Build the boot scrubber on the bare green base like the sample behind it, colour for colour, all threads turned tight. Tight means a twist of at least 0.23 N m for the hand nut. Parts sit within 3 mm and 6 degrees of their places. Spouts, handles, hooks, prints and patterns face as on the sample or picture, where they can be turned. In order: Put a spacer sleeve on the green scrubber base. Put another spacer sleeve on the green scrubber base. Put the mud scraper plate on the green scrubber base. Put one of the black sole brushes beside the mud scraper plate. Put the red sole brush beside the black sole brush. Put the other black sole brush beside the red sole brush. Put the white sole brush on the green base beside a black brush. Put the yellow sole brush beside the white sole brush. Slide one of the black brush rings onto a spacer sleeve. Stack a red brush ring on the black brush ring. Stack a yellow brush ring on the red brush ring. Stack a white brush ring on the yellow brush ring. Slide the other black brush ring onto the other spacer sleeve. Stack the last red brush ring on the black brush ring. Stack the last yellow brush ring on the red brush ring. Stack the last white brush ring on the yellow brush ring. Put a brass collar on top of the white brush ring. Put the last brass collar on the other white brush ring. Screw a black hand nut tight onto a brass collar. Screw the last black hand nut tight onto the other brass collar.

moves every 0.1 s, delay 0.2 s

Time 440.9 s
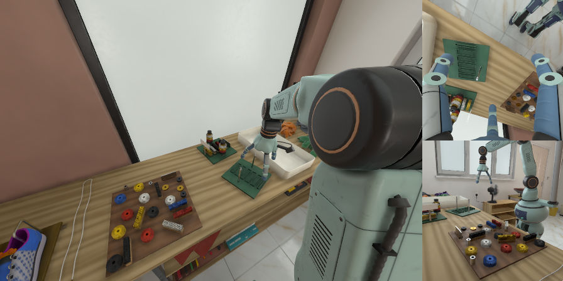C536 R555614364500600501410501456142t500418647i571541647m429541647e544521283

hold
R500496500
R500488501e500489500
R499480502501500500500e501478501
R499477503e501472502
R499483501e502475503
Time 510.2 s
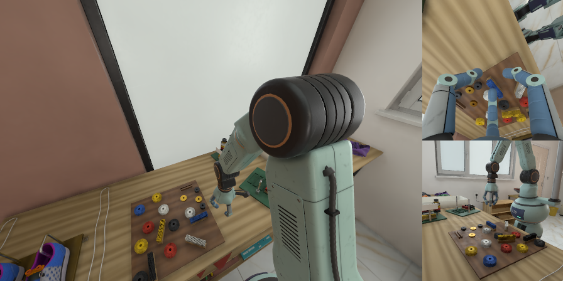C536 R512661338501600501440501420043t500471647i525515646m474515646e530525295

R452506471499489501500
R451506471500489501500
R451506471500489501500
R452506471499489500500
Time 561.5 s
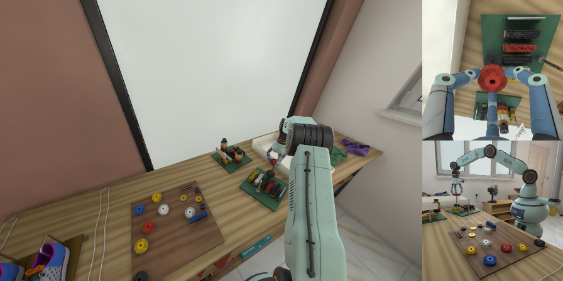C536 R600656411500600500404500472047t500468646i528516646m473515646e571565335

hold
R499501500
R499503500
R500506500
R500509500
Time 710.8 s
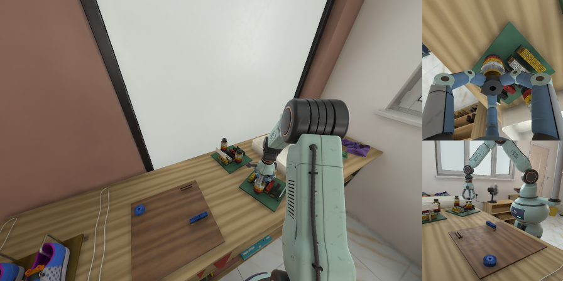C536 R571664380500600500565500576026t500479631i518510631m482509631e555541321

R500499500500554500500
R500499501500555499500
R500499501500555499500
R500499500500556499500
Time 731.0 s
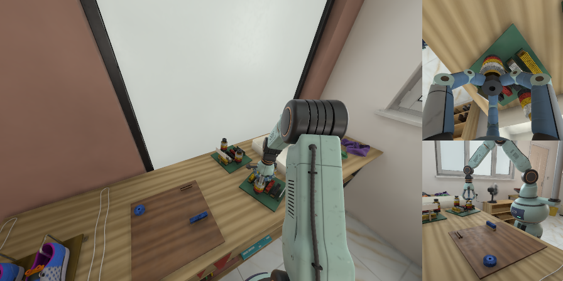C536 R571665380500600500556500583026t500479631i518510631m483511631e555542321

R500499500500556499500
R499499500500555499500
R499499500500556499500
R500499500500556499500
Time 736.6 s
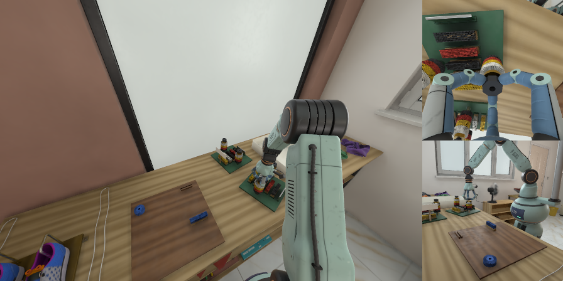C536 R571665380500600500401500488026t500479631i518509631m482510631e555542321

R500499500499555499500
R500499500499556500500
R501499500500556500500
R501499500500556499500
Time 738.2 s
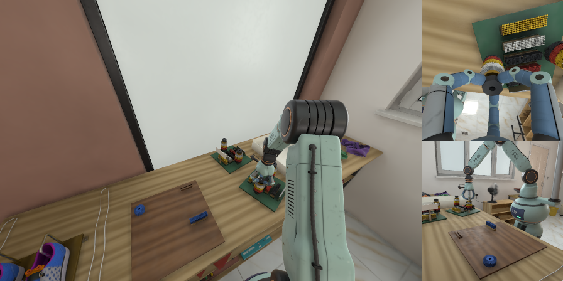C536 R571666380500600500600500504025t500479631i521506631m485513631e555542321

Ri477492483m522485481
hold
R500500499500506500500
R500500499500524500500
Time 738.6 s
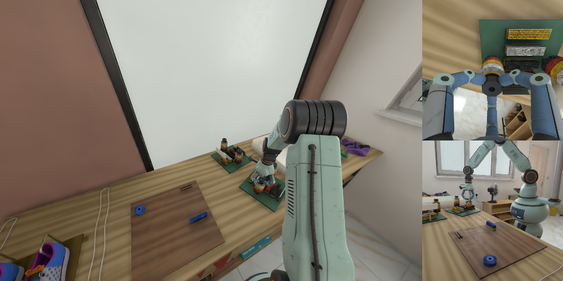C536 R571666381500600500596500528025t500479631i517509631m481510631e555542321

R500500499500535499500
R500500499500524499500
R500500500500509500500i474497483m518480481
hold
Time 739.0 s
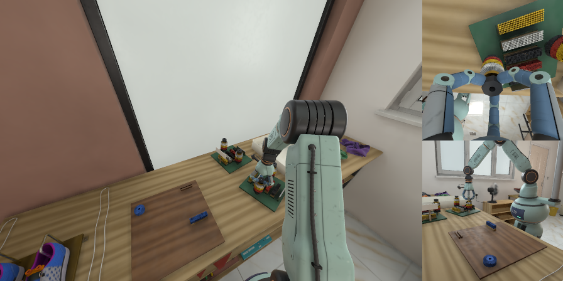C536 R571666380500600500600500496025t500479631i520505630m485514631e555542322

R500499500i473499483m517478481
Rt500510494i480498489m514485488
Rt500503499i495499498m504496498
R500498500t500498500i501500500m499500500
Rt500496500i502502500m497501500
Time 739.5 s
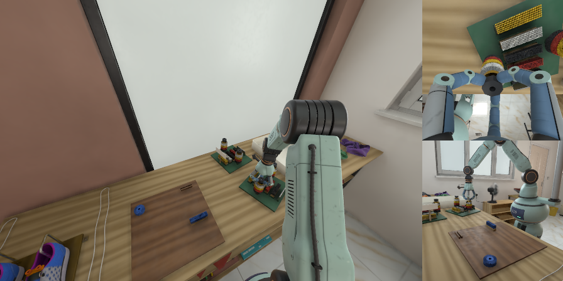C536 R571666380500600500600500493026t500479631i521504631m485514631e555542321

R500496500t500494500i504504500m493502500
R500488500t500493500i505507500m491501500
R501479498t500495501i503508501m491500501
R503470491t500498501i501506501m495499501
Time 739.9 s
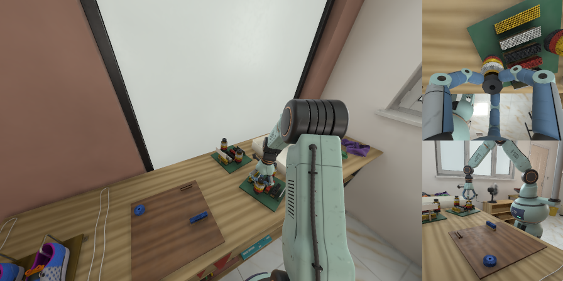C536 R571664380500600500600500492035t500474632i525507631m481516632e555541321

R507467481i499504501
R512476469m500499500
R515487460
R517493457
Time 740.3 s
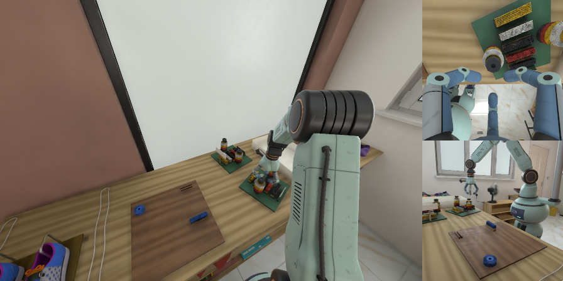C536 R573652374500600501600500492043t500470633i526514632m474516633e554534313

R517495457
R516496458
R513497463
R510498473
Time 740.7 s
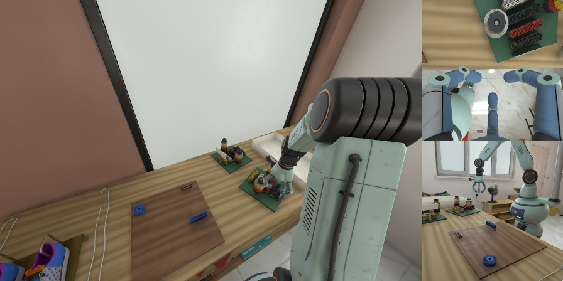C536 R580649356500600501600500492043t500471633i526514632m474515633e555526300

R506499484
R503500493
hold
hold
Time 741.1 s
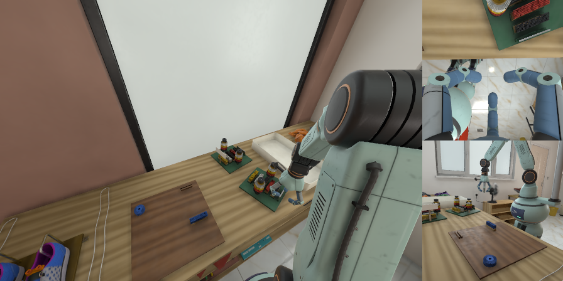C536 R584648345500600500600500492043t500471633i526514632m474515633e555523293

hold
hold
hold
hold
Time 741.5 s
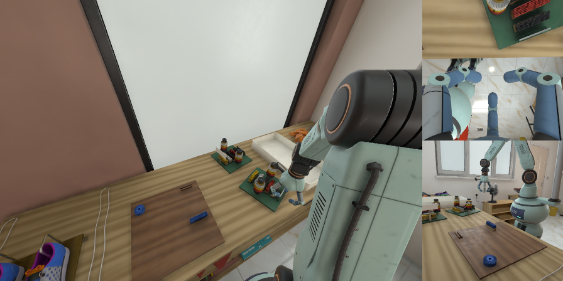C536 R584648345500600500600500492043t500471633i526514632m474515633e556523293

hold
hold
hold
hold
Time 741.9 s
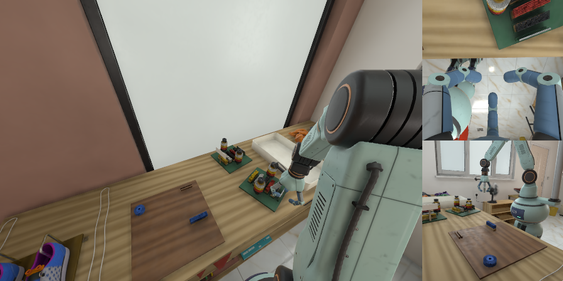C536 R584648345500600500600500492043t500471633i526514632m474515633e556523293

hold
hold
hold
hold
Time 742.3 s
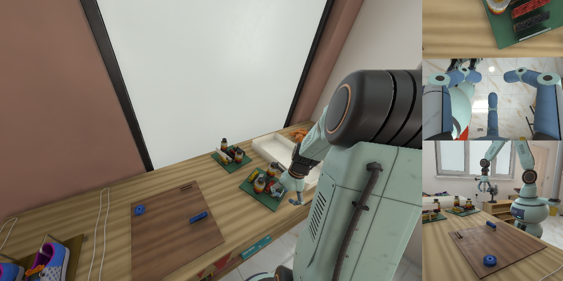C536 R584648345500600500600500492043t500471633i526514632m474515633e556523293

done
